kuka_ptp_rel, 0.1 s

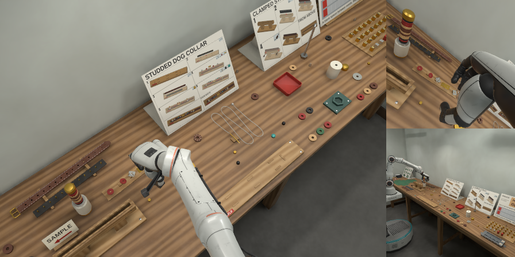R joints 21 6 113 21 34 -53, 620 -135 191, 1 0 -100, 100 3 1, 33, tips 22 26 167, 24 99 157, 9 62 106, -14 57 94, -30 55 85. Torso joints 513. Base. Camera 113 120 1361, 39 -36 -85, -68 -73 0

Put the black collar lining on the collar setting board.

PTP_REL {A1 -1.31, A2 3.25, A3 -2.50, A4 0.88, A5 -1.58, A6 0.63}
GRIP(29.2)
SET_thumb({thumb_x 0.4, thumb_y 0.8, thumb_z -1.5})
SET_index({index_x -0.1, index_y -1.3, index_z 0.3})
